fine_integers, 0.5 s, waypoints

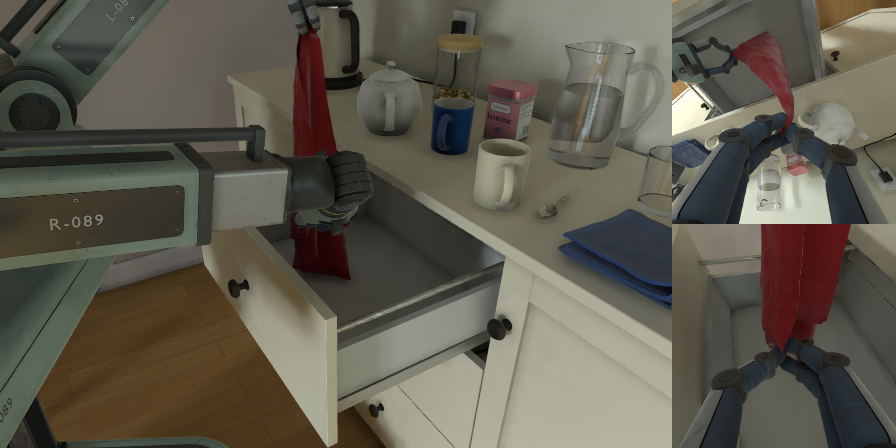R 439 250 778, -14 74 -65, 96 25 8, 0, tips 0 -7 146, 12 4 148, -12 2 147. L 427 375 1083, 31 13 -94, -9 99 11, 0, tips 0 7 147, 12 -4 148, -12 -4 148. Camera 436 -549 1225, 3 87 -50, 100 -4 0
43883,24989,77781,-14355,-19331,-7471,0,0,-679,14642,1151,405,14818,-1152,230,14723,42660,37463,108345,-1102,28164,1721,0,0,733,14664,1151,-357,14817,-1152,-378,14753

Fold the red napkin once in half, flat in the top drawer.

47619,21105,80314,-14461,-20686,-7382,0,0,149,14288,1151,-414,14455,-1152,-420,14423,41965,39678,107276,-6942,27050,72,12,0,-174,14264,1152,367,14513,-1151,333,14479
